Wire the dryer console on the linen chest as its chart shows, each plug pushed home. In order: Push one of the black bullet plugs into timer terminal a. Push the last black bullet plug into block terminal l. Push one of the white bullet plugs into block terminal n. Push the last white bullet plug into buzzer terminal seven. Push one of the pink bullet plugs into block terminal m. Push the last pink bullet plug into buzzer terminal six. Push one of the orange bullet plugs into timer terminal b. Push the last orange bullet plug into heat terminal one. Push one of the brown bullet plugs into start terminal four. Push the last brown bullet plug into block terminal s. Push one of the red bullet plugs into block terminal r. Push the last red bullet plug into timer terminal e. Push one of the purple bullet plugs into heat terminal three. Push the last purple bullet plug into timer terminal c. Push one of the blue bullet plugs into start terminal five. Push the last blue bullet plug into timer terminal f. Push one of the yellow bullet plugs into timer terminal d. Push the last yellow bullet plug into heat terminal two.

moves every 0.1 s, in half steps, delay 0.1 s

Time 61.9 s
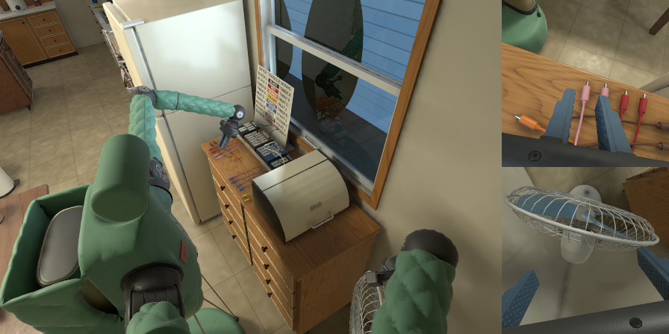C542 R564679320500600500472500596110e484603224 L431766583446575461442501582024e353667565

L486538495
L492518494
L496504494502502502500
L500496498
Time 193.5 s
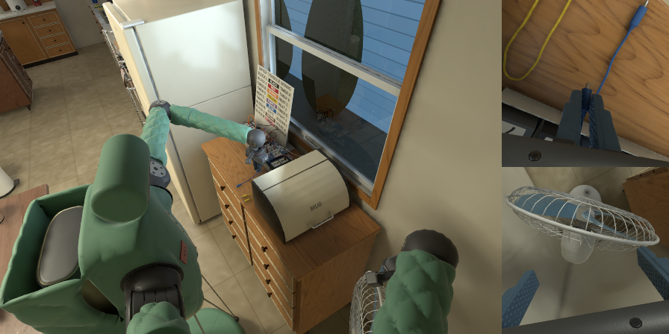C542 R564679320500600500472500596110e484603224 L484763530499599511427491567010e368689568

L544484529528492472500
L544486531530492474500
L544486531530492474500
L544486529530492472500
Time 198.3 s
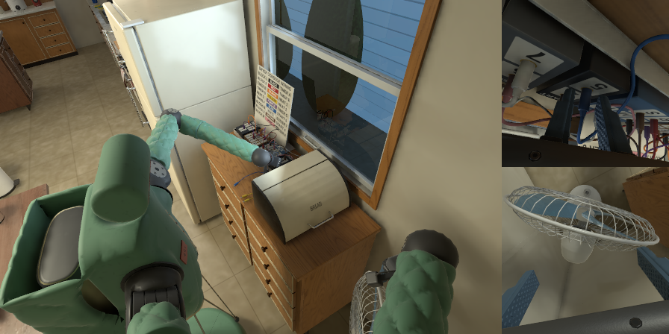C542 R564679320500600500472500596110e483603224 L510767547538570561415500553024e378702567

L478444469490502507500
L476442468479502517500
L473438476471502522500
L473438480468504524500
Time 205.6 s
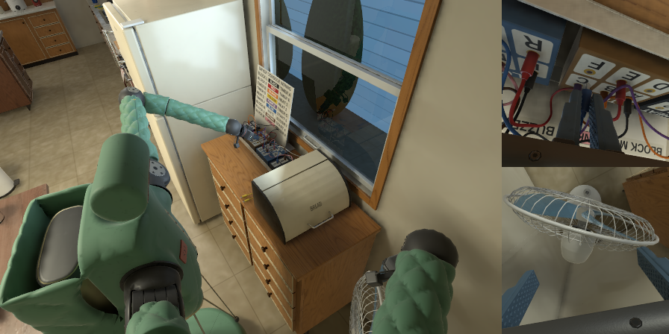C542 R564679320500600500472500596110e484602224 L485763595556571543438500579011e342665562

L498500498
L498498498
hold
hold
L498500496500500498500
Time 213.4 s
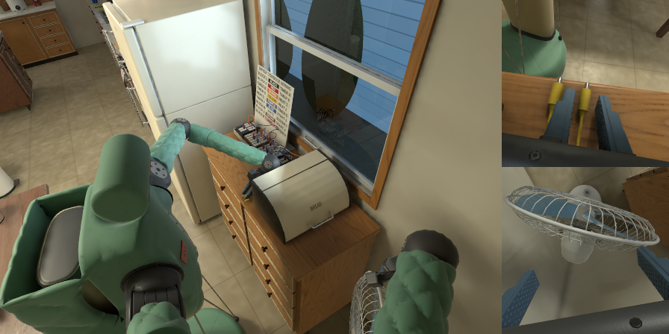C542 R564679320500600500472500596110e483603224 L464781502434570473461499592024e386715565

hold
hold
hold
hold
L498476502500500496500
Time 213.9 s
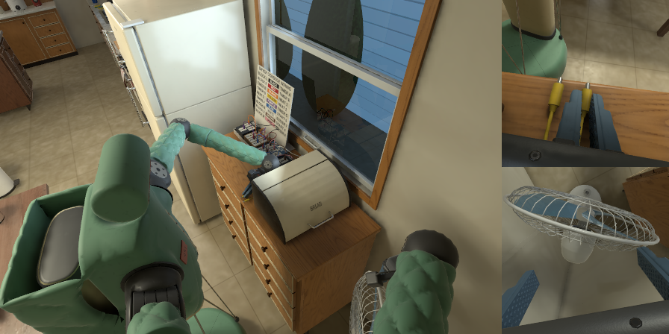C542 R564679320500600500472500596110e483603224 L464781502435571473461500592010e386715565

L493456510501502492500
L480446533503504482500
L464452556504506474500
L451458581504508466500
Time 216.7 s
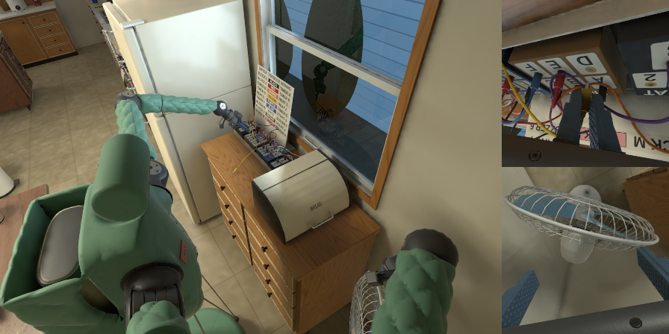C542 R564679320500600500472500596110e484603224 L474761614571570492512500599010e335669559

L500508496
hold
hold
hold
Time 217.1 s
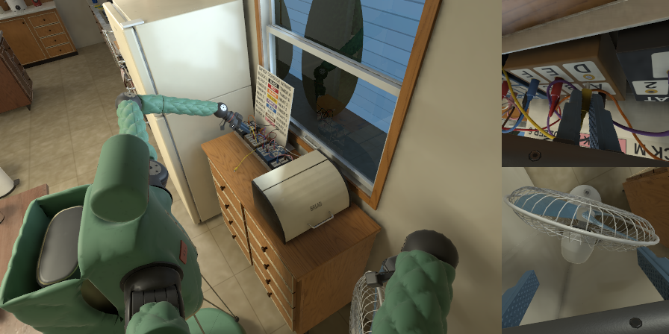C542 R564679320500600500472500596110e483603224 L474763614571570492512500599010e336670560

hold
hold
hold
L498494496
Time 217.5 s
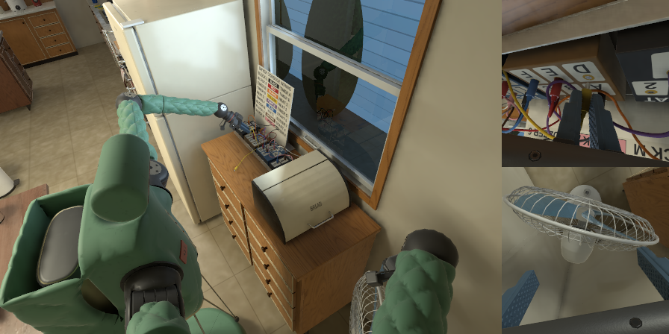C542 R564679320500600500472500596110e484603224 L474763614571570492512500599010e336670560

L498494494
L498494496
hold
hold
hold
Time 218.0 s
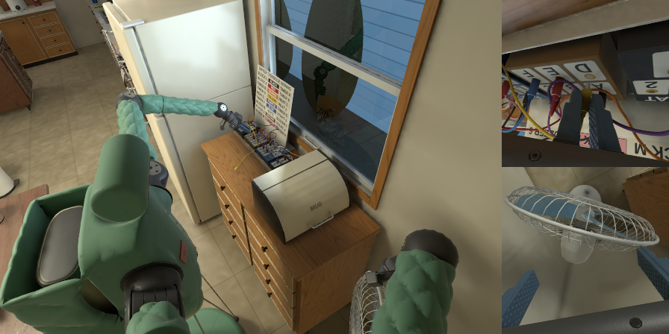C542 R564679320500600500472500596110e484603224 L474763614571570492512500599010e336670560

hold
L500502498498500498500
L500506498496500496500
L500508498
L498508498
L498508498
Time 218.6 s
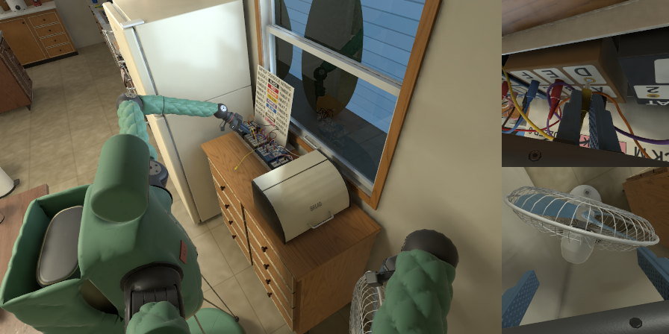C542 R564679320500600500472500596110e484603224 L474765613572569490512502599010e337671560

L498508496
L498510496
L498514496
L498516496500500502500
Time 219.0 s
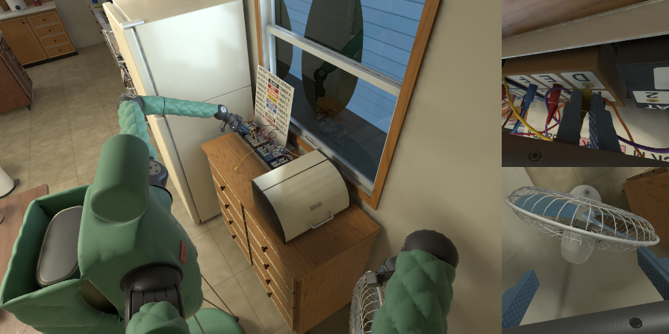C542 R564679320500600500472500596110e484603224 L474766614573568491512501599010e337672560

L498520496
hold
hold
L498504496
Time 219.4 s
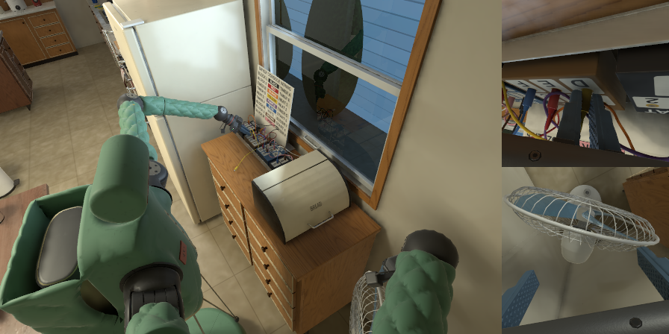C542 R564679320500600500472500596110e484603224 L474768614573568491511501599010e338672561

L498496496
hold
hold
hold
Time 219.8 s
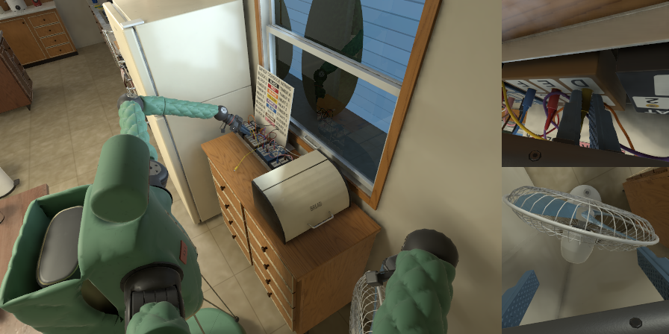C542 R564679321500600500472500596110e484603224 L474768614572569491511501599010e338672561

hold
L498496496500500500514
hold
hold
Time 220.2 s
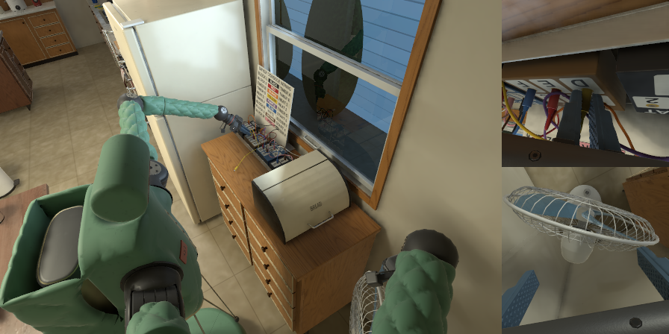C542 R564679320500600500472500596110e484603224 L474768614572569491511501599010e338672561

hold
L498494498
hold
hold
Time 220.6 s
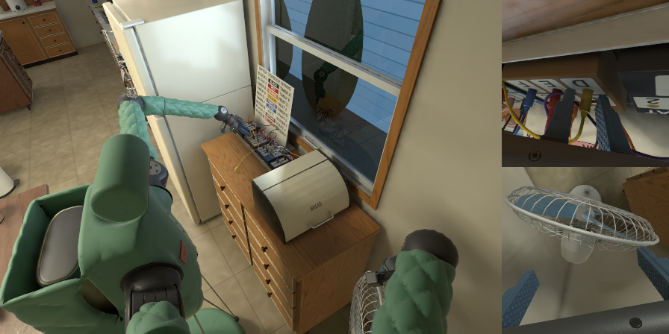C542 R564679320500600500472500596110e484603224 L474768613572569491511501599024e338672561

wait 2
L486478499
L474460500500500502500
L464446500495494510500
L466444494491486519500
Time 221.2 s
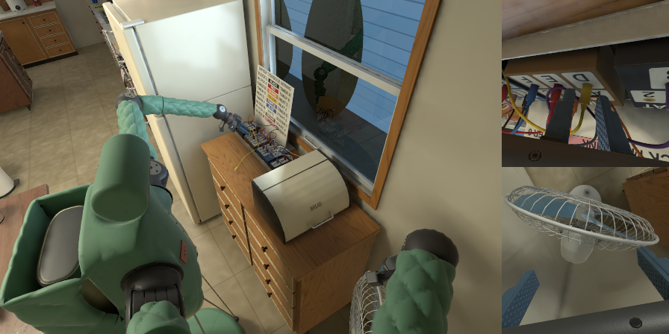C542 R564679320500600500472500596110e484603224 L472764614572569491511501599024e335670559

L471442490486482525500
L479444485484480529500
L486446475484480531500e500480498
L488450465484478531500
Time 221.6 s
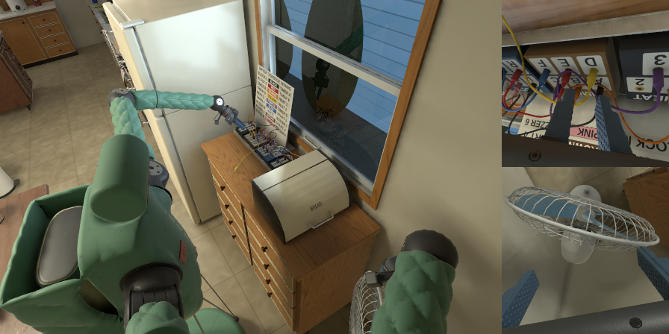C542 R564679320500600500472500596110e484603224 L466753612561579492499511599024e331663557

L489460453484480529500
L485474447484480529500
L486482441484480531500
L486490439484478531500
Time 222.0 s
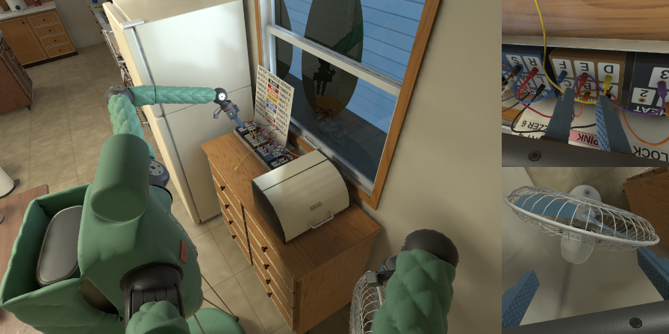C542 R564679320500600500472500596110e484603224 L464746604544589491481519596024e331658556

L488500439484480529500
L488504439484480529500
L486510441484480531500
L486512441484480531500
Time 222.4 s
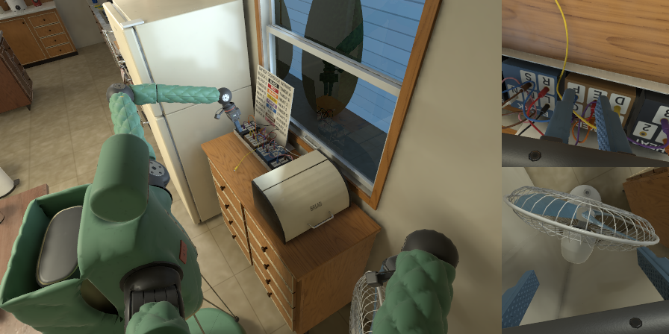C542 R564679320500600500472500596110e484603224 L461746592526595486462524590024e333657557

L488516441484480529500
L488516443484480529500
L488520443484480531500
L487520445484480529500
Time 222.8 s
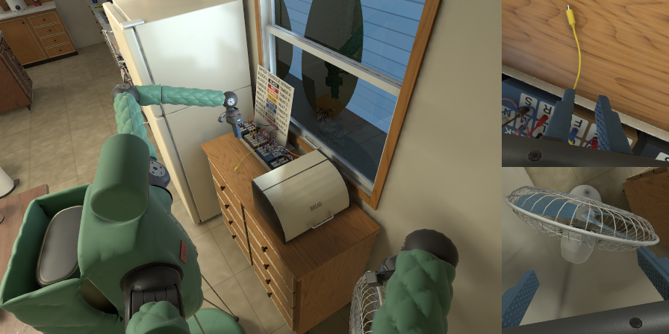C542 R564679320500600500472500596110e484603224 L459749581508597477445523580024e338659559

L489522447484480529500
L487524447484480529500
L489528447484480529500
L489530451484478529500
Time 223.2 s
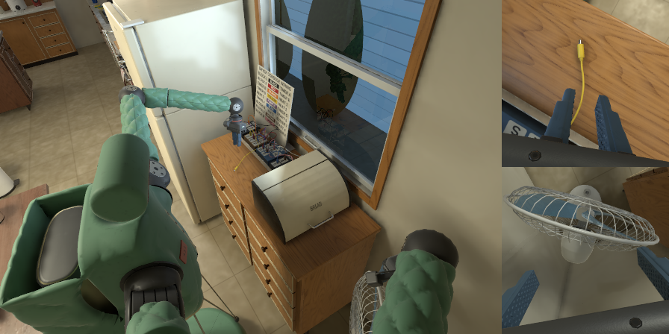C542 R564679320500600500472500596110e484603224 L457755570492594467429518568024e343664562

L489534453484478531500
L491536459484480529500
L492542465484480529500
L492548473484482529500
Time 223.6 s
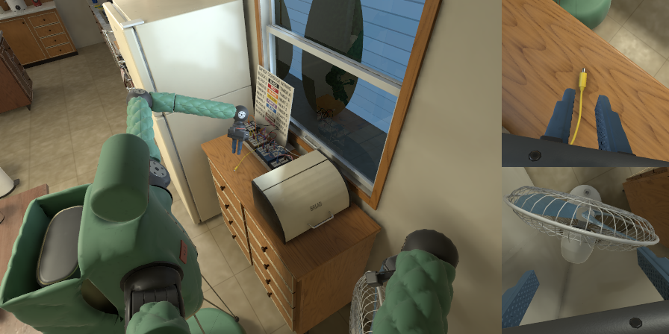C542 R564679320500600500472500596110e484603224 L455762561479586454417509555024e349670564

L493544482489486519500
L495536488495492510500
L496516494
L498504496
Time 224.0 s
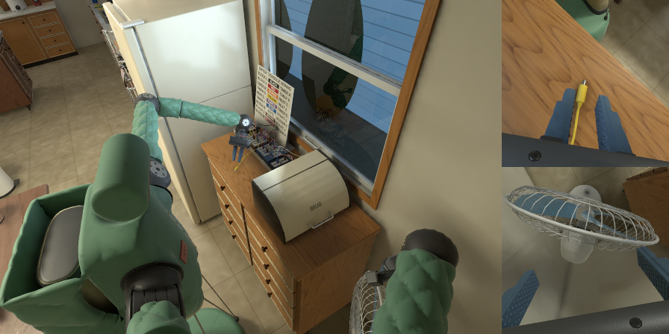C542 R564679320500600500472500596110e484603224 L453772557472579445411500546024e355677566

hold
hold
hold
hold
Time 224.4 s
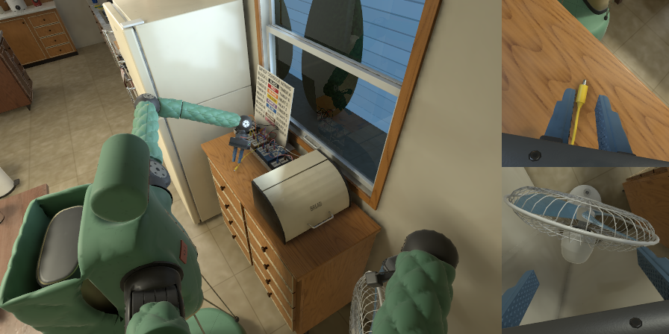C542 R564679320500600500472500596110e484603224 L453773557472579445411500546024e355678566

hold
L498498498
hold
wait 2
L498510494492502503500
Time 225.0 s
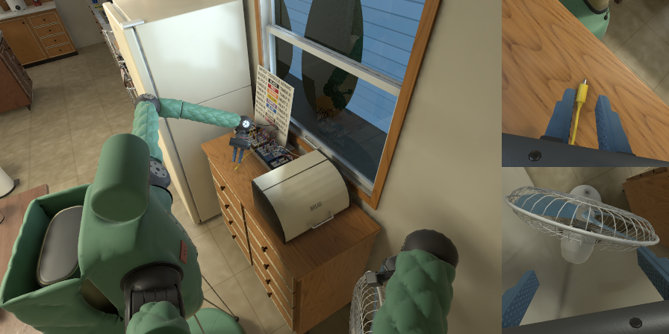C542 R564679320500600500472500596110e484603224 L453773557472579445411500546024e355678566

L497522488486504507500
L495530486485504509500
L493528486488502507500
L493522488
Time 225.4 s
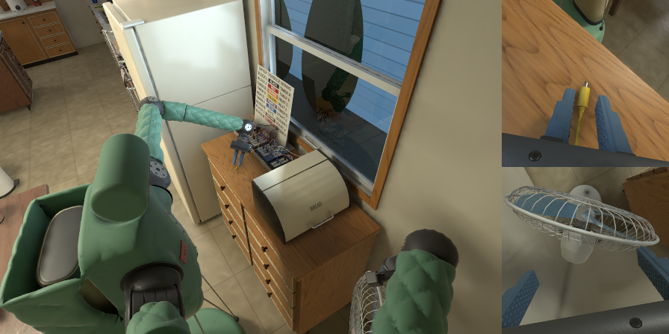C542 R564679320500600500472500596110e484603224 L453778555467572439412500548024e358682567

L495514490
L497504492500500500500
hold
hold
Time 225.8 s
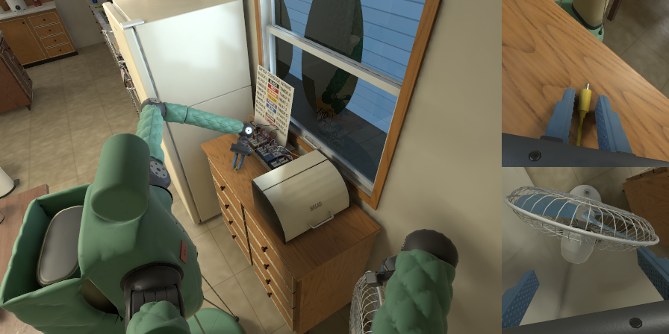C542 R564679320500600500472500596110e483603224 L452781554466570438412500548024e360685567

L500498498500500500476
hold
hold
L498496498
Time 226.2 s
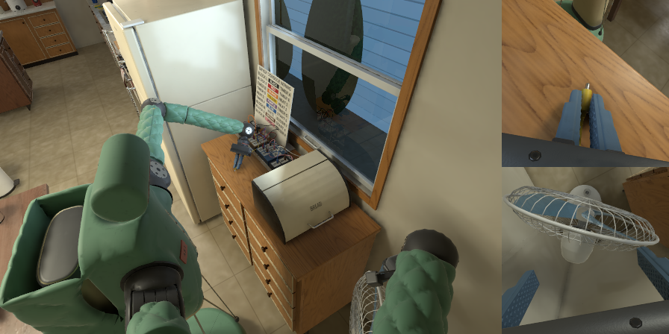C542 R564679320500600500472500596110e484603224 L452781554466570437412500548011e360685567

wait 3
L498476498504500496500
L500454502508502495500
L505436518519502487500
L510434537527502482500
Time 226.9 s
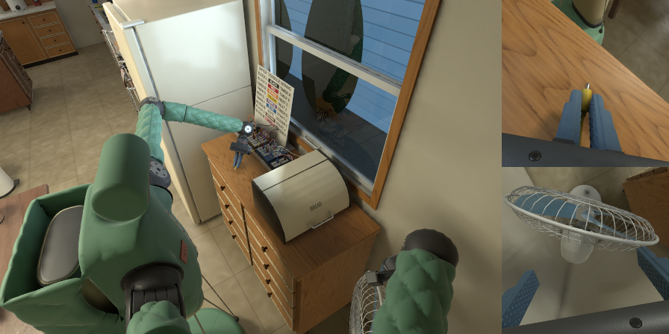C542 R564679320500600500472500596110e484603224 L452777554467573440412500548011e358682567

L515442553533502480500
L520456563533502480500
L523466574533504478500
L525472578533504478500
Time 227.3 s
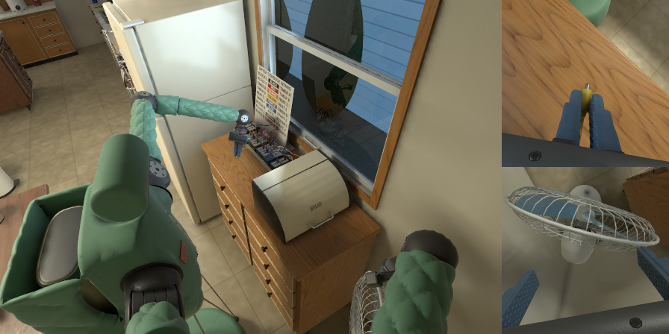C542 R564679320500600500472500596110e484603224 L455766564477587457413501550011e352673565

L523474580535502478500
L523474578535502478500
L523472576535504478500e492496498
L523472576533504478500e492498498
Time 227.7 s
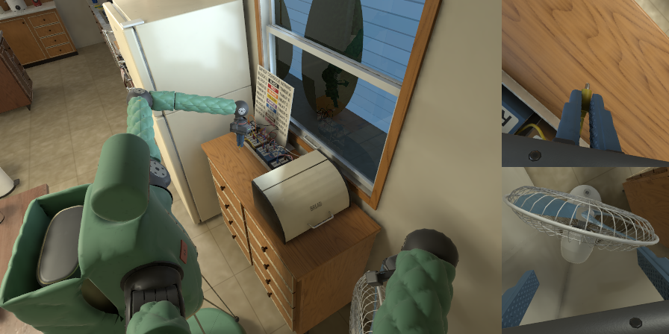C542 R564679320500600500472500596110e484603224 L461761581490597479415503552011e348669564

L523474576533502478500e492498498
L523476578533502478500e492498498
L523476578535502478500
L525474580536504476500
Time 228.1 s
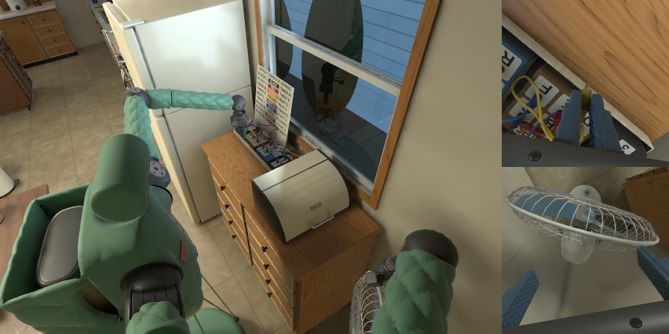C542 R564679320500600500472500596110e484603224 L465757595503600500416503554011e345667563

L525474578536504476500
L523474576535502478500
L523476576535502478500
L523482576533502478500
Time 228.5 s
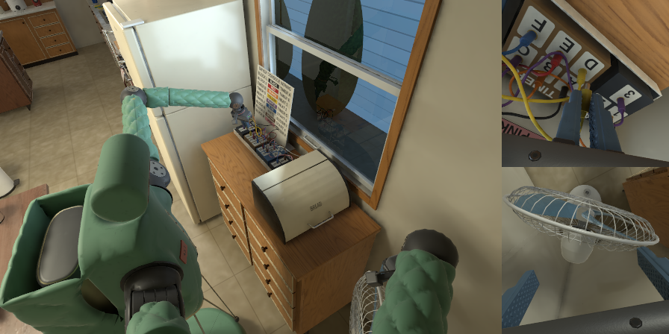C542 R564679320500600500472500596110e484603224 L471752614521594526418502557010e344665562

L523500576533504478500
L522518571533502478500
L515540549531502480500
L508554527527502484500
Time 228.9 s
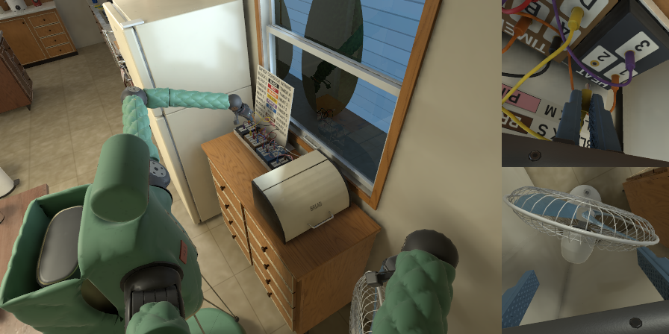C542 R564679320500600500472500596110e484603224 L476751628534583544419501559010e345666563

L502552506515502489500
L498538498
L496518496
L498510496
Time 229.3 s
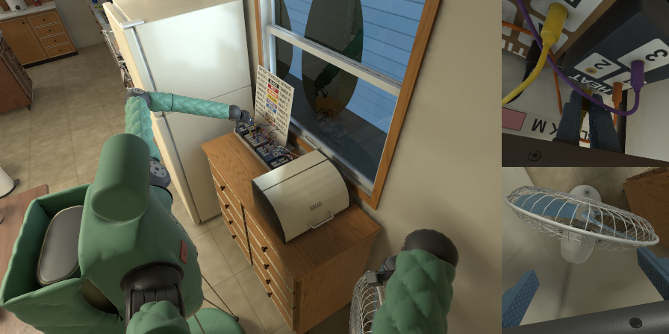C542 R564679320500600500472500596110e484603224 L478762633542572555420501560010e346668563

hold
hold
L498496498502500500500
hold
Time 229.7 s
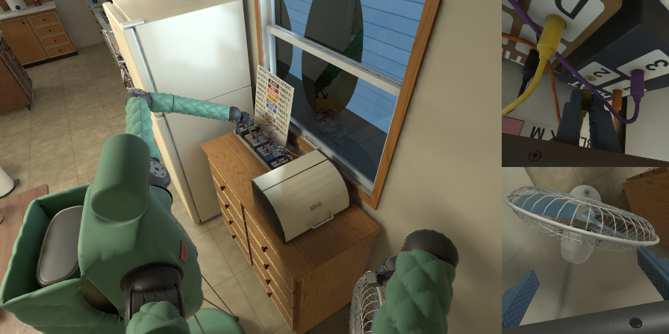C542 R564679320500600500472500596110e484603224 L478764633542572555420501560011e347669564

hold
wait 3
L498494496
hold
hold
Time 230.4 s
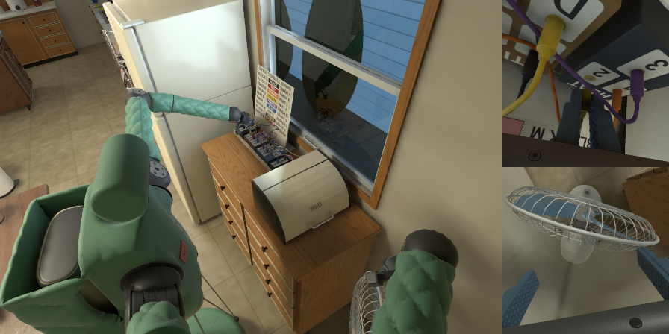C542 R564679320500600500472500596110e484603224 L478764633542572555420500560011e347669564

hold
L496500498
L496504498500500498500
L496508498
L498506498
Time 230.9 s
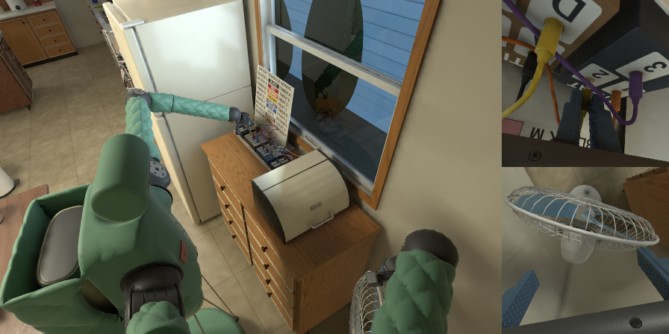C542 R564679320500600500472500596110e484603224 L477764633542572555420501560011e347669564

L498506498
L498508498
L498512498
L498514498
